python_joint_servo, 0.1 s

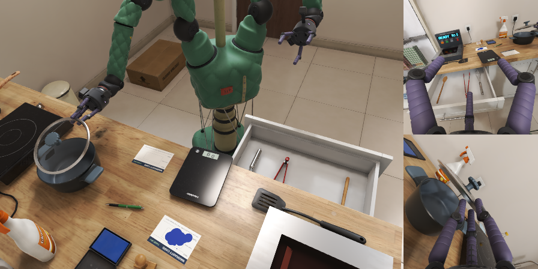R joints 68 -24 84 67 142 62 -77, 380 -693 330, 80 -59 7, -6 4 100, 21. L joints 28 -22 38 131 94 65 38, 410 133 411, 68 -73 -7, -68 -66 30, 102. Torso joints 248. Camera 1152 -398 946, -65 13 -75, 29 95 -9
right.servo_j([1.181, -0.413, 1.473, 1.173, 2.487, 1.091, -1.336])
right.gripper.move(0.021)
left.servo_j([0.487, -0.376, 0.662, 2.279, 1.648, 1.134, 0.668])
left.gripper.move(0.102)
torso.move(0.248)

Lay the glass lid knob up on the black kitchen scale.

right.servo_j([1.156, -0.412, 1.454, 1.187, 2.344, 1.133, -1.270])
right.gripper.move(0.000)
